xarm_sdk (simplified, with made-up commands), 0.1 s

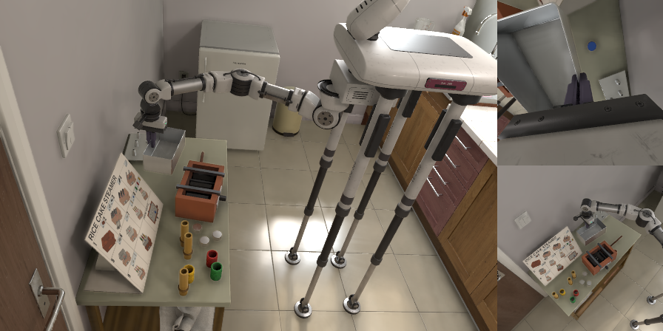R 911 37 209, 1 0 -100, 98 -18 1, 3. Base. Camera 712 1255 1113, -12 -77 -62, -99 6 12
arm.set_servo_cartesian([911.1, 37.3, 209.4, 179.3, 0.0, 79.8])
arm.set_gripper_position(20)
base.move(0.0, 0.0, 0.0)

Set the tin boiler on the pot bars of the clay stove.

arm.set_servo_cartesian([872.0, 56.8, 237.4, 179.6, -0.1, 79.8])
arm.set_gripper_position(3)
base.move(0.0, -0.1, 0.0)
